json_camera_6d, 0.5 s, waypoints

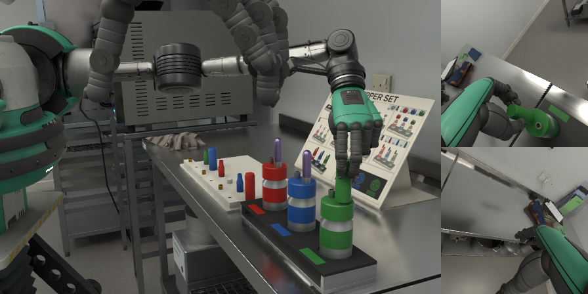R -27 -42 285, 3 97 24, 99 1 -14, 96, tips 15 -12 123, 21 106 124, 4 106 125, -13 107 122, -28 104 102. L 213 35 727, 4 97 24, 7 -25 97, 22, tips 16 -29 124, 24 -66 125, 6 -65 125, -10 -42 56, -22 -41 51. Base. Camera 426, -3 -97 -25
{"right": {"position": [-0.027, -0.042, 0.285], "rotation": [0.134, -0.245, 0.960, 0.991, 0.008, -0.137], "gripper": 0.096, "thumb": [0.015, -0.012, 0.123], "index": [0.021, 0.106, 0.124], "middle": [0.004, 0.106, 0.125], "ring": [-0.013, 0.107, 0.122], "little": [-0.028, 0.104, 0.102]}, "left": {"position": [0.213, 0.035, 0.727], "rotation": [-0.997, 0.023, 0.077, 0.069, -0.245, 0.967], "gripper": 0.022, "thumb": [0.016, -0.029, 0.124], "index": [0.024, -0.066, 0.125], "middle": [0.006, -0.065, 0.125], "ring": [-0.010, -0.042, 0.056], "little": [-0.022, -0.041, 0.051]}, "base": [0.000, 0.000, 0.000]}

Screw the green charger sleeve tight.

{"right": {"position": [-0.027, -0.042, 0.285], "rotation": [0.125, -0.249, 0.961, 0.992, 0.010, -0.126], "gripper": 0.096, "thumb": [0.015, -0.012, 0.123], "index": [0.021, 0.106, 0.124], "middle": [0.004, 0.106, 0.125], "ring": [-0.013, 0.107, 0.122], "little": [-0.028, 0.104, 0.102]}, "left": {"position": [0.213, 0.033, 0.726], "rotation": [-0.849, 0.155, -0.506, -0.528, -0.197, 0.826], "gripper": 0.029, "thumb": [0.016, -0.025, 0.124], "index": [0.024, -0.069, 0.125], "middle": [0.006, -0.069, 0.125], "ring": [-0.010, -0.042, 0.057], "little": [-0.021, -0.040, 0.053]}, "base": [-0.001, -0.001, 0.000]}
